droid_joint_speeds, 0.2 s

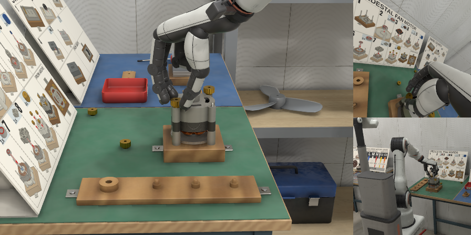R joints -15 7 109 -66 59 72, 644 19 126, 9 -8 -99, 71 -70 12, 17, tips 22 46 177, 34 85 178, 9 85 178, -14 57 94, -30 55 84. Torso joints 397. Camera 730 882 450, -9 -92 -39, -100 10 0

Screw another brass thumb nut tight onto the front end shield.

[0.00, 0.00, 0.00, 0.00, 0.00, 0.00, 0.89, 0.000, -0.010, -0.001, 0.000, -0.018, 0.000, 0.000, -0.014, 0.000, 0.000, 0.000, 0.000, 0.000, 0.000, 0.000, 0.000]
